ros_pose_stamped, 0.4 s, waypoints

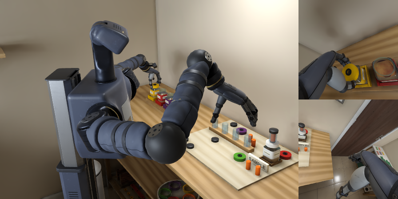R 486 -149 390, 0 0 -100, 100 0 0, 96, tips 15 -12 123, 21 106 124, 4 106 125, -13 107 122, -28 104 102. L 117 907 117, 1 0 -100, -57 -82 0, 47, tips 15 -16 124, 24 -78 125, 5 -79 125, -10 -41 57, -21 -41 52. Base. Camera 360 -1087 857, -13 91 -39, 99 12 -5
right_pose: {position: {x: 0.4858, y: -0.1490, z: 0.3899}, orientation: {x: -0.707, y: -0.707, z: 0.000, w: 0.000}}
right_gripper: {position: 0.0960}
right_thumb: {thumb_x: 0.0149, thumb_y: -0.0120, thumb_z: 0.1231}
right_index: {index_x: 0.0211, index_y: 0.1056, index_z: 0.1242}
right_middle: {middle_x: 0.0040, middle_y: 0.1063, middle_z: 0.1253}
right_ring: {ring_x: -0.0125, ring_y: 0.1067, ring_z: 0.1216}
right_little: {little_x: -0.0281, little_y: 0.1044, little_z: 0.1022}
left_pose: {position: {x: 0.1169, y: 0.9070, z: 0.1167}, orientation: {x: -0.954, y: 0.299, z: -0.003, w: 0.000}}
left_gripper: {position: 0.0469}
left_thumb: {thumb_x: 0.0148, thumb_y: -0.0165, thumb_z: 0.1243}
left_index: {index_x: 0.0237, index_y: -0.0782, index_z: 0.1252}
left_middle: {middle_x: 0.0055, middle_y: -0.0785, middle_z: 0.1248}
left_ring: {ring_x: -0.0098, ring_y: -0.0415, ring_z: 0.0566}
left_little: {little_x: -0.0213, little_y: -0.0408, little_z: 0.0516}
base: {forward: 0.0000, left: 0.0000, turn_left: 0.000}

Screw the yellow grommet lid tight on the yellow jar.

right_pose: {position: {x: 0.4868, y: -0.1483, z: 0.3898}, orientation: {x: -0.707, y: -0.707, z: 0.000, w: 0.000}}
left_pose: {position: {x: 0.1175, y: 0.9067, z: 0.1164}, orientation: {x: -0.934, y: 0.357, z: -0.003, w: 0.000}}
left_gripper: {position: 0.0334}
left_thumb: {thumb_x: 0.0170, thumb_y: -0.0454, thumb_z: 0.1170}
left_index: {index_x: 0.0220, index_y: -0.0627, index_z: 0.1224}
left_middle: {middle_x: 0.0058, middle_y: -0.0640, middle_z: 0.1211}
left_ring: {ring_x: -0.0107, ring_y: -0.0422, ring_z: 0.0560}
left_little: {little_x: -0.0212, little_y: -0.0415, little_z: 0.0510}
base: {forward: -0.0001, left: 0.0000, turn_left: 0.000}
